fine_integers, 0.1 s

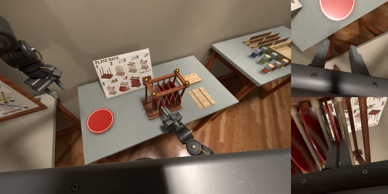R 476 -149 907, 90 42 -4, -42 91 2, 4. L 479 380 1133, 1 0 -100, -89 45 -1, 40. Base. Head -4 56. Camera 117 -5 1580, 56 -4 -83, -8 -100 0
47560,-14864,90748,-3382,15886,3543,367,47879,38039,113295,-16427,26734,-104,4046,0,0,0,-754,9787

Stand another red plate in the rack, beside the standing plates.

47572,-14806,89696,-3433,16357,3529,1871,48137,38038,113206,-16441,26754,-81,4046,8,-4,5,-725,9787
